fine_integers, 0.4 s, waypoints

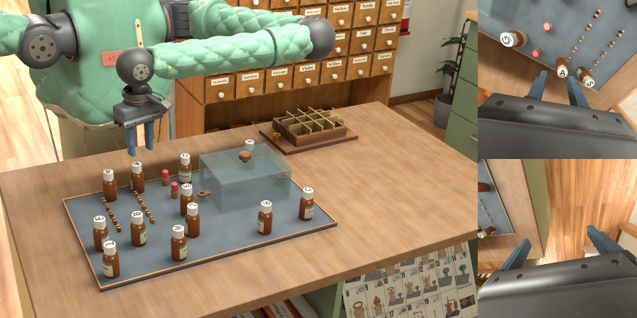R 598 -619 284, 0 0 -100, 0 -100 0, 110. L 582 -171 130, 2 0 -100, 15 -99 0, 40. Base. Camera 1794 -728 861, -71 50 -50, 56 83 4
59787,-61937,28379,-31411,-13,39,11000,58214,-17081,12972,31316,2301,314,4022,0,0,0

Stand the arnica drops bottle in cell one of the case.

59798,-61911,28400,-31412,-11,19,11000,58209,-18523,11772,31241,2433,359,4022,10,-13,-5
